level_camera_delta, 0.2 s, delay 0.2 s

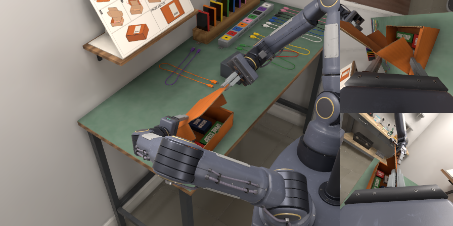R 129 848 1045, -72 19 -67, -58 -69 42, 2. L -34 933 928, 50 49 71, -29 87 -40, 79. Base. Camera 1054, -5 68 74, 100 8 0

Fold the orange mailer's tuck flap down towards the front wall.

R508515494526500536498 L502507499499500500501 B500500500
